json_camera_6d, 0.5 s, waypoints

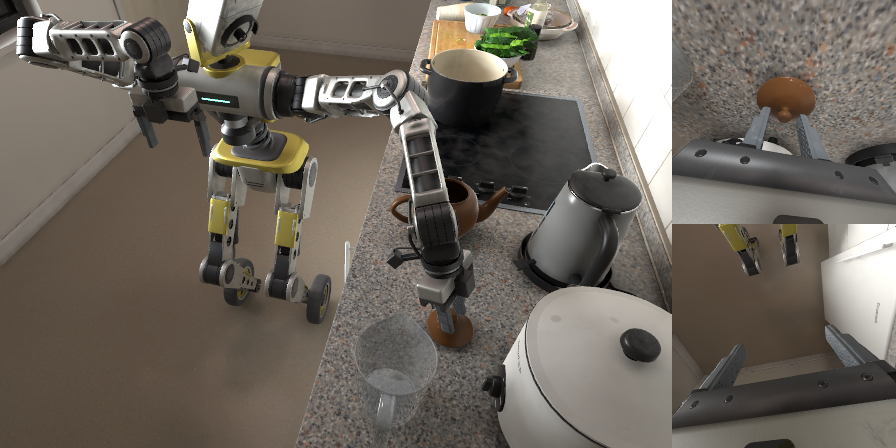R -317 -159 875, 1 71 71, 97 17 -18, 110. L 214 169 789, 28 81 52, 60 -57 57, 38. Camera 721, -1 -71 -71
{"right": {"position": [-0.317, -0.159, 0.875], "rotation": [0.252, -0.686, 0.682, 0.968, 0.173, -0.183], "gripper": 0.110}, "left": {"position": [0.214, 0.169, 0.789], "rotation": [-0.754, -0.154, 0.639, 0.596, -0.571, 0.565], "gripper": 0.038}}

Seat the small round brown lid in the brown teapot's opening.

{"right": {"position": [-0.317, -0.160, 0.876], "rotation": [0.251, -0.686, 0.683, 0.968, 0.173, -0.183], "gripper": 0.110}, "left": {"position": [0.214, 0.169, 0.788], "rotation": [-0.752, -0.153, 0.641, 0.598, -0.568, 0.566], "gripper": 0.000}}
